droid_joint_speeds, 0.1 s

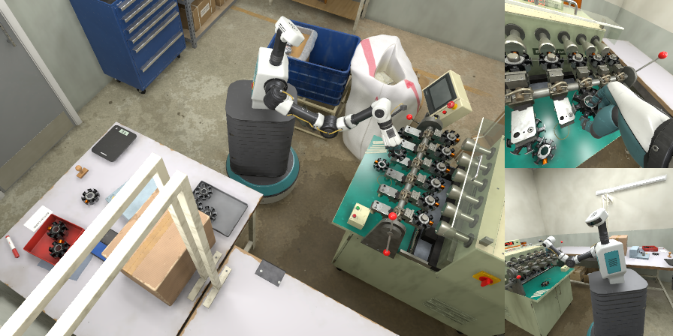R joints 71 12 77 -20 -104 56, 654 -408 1032, 31 8 -95, 34 -94 3, 12, tips 14 29 124, 15 67 125, 6 45 63, -10 43 56, -22 42 51. Torso joints 222. Base. Camera 18 -1462 2469, -3 53 -85, 100 6 0

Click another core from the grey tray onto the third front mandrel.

[-0.19, -0.24, -0.13, -0.19, 0.25, 0.21, 1.00, 0.000, 0.000, 0.000, 0.000, 0.000, 0.000, 0.000, 0.000, 0.000, 0.000, 0.000, 0.000, 0.000, 0.000, 0.000, 0.000, 0.000, 0.000, 0.00]
